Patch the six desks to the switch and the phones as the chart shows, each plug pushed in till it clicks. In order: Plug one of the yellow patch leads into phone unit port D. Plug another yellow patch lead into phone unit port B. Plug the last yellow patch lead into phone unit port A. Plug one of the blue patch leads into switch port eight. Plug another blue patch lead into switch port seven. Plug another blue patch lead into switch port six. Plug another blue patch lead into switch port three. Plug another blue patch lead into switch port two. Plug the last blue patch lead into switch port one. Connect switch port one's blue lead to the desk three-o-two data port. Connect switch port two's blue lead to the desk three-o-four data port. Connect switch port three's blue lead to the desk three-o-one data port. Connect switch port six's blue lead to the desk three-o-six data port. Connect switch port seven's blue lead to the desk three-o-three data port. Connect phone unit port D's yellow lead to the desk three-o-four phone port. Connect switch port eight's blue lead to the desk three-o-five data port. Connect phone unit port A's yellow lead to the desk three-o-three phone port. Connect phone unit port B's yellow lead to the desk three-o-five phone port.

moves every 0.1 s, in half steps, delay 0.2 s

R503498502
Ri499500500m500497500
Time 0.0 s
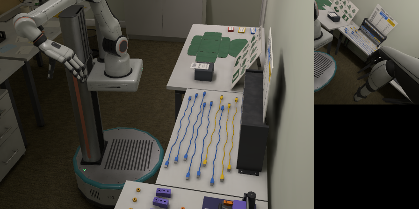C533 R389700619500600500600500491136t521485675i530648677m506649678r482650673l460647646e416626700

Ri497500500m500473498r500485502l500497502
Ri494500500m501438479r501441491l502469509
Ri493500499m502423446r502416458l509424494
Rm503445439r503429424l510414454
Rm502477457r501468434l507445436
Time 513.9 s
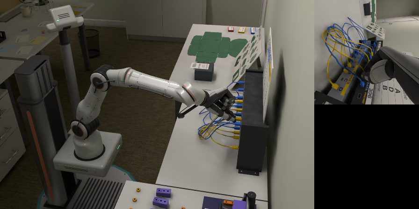C533 R578737578574565482523500597000t523555677i523577679m509562592r486558582l470558575e436697605

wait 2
R504502498m500500499r499502499
R497502498r499502500
R497502498t500515495i503484494m500499503r500499502l501499502
R498500499t499502498i501498498m500498510r500497508l501498505
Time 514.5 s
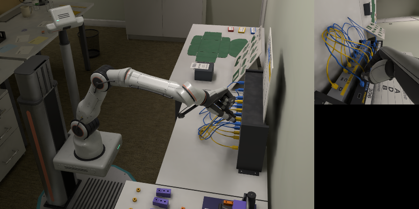C533 R578737578574565482523500597000t523555677i523577679m509564590r486560579l469560572e436697605

Rt498493499i499508499m500499509r500497512l502495509
Rt498492500m500499511r500498510l501497509
Rt499492500i499507499m500500508
Rt500497500i500503500m500499505r500500503
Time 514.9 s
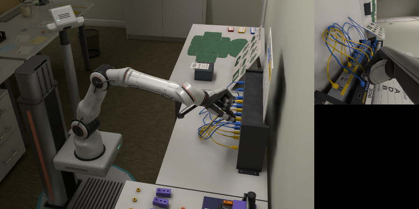C533 R578737578575564482523500597000t522554676i523580678m509562598r486558587l470557578e435696606

Rm500500502r500500502l500500502
hold
hold
R486488503
R470476507t500496500i499504500
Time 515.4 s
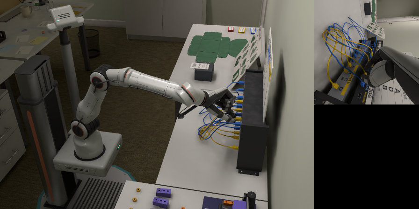C533 R578737578575564482524500597005t521547676i523586678m509562606r486557594l470555584e435696606

R446462513t500490500i499509500
R428456516t500486500i499514500
R416454520
R412456520
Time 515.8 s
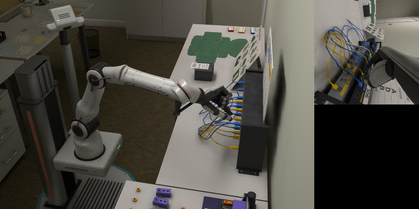C533 R572733580575564482524500597011t521544676i522589678m509562606r486557594l470555585e429693608

R408456522
R406456521
R409458520
R408458522
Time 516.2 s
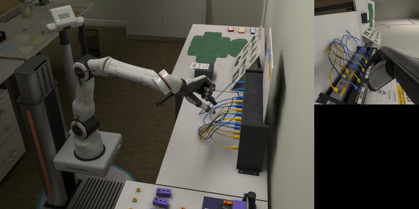C533 R553723584575563482524500597026t521533676i522600678m509562606r486557594l470555585e413688616

R411458521
R414460519
R431468515
R453478510
